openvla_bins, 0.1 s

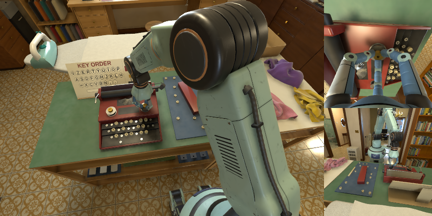R -85 -15 721, 0 56 83, -31 79 -53, 15, tips 0 -16 145, 14 7 146, -13 8 145. Base. Head -8 56. Camera 1515, 0 -56 -83

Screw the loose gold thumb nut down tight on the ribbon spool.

128 128 128 128 152 164 1 128 128 128 128 128 128 128 128 128 128 128 128 128 128
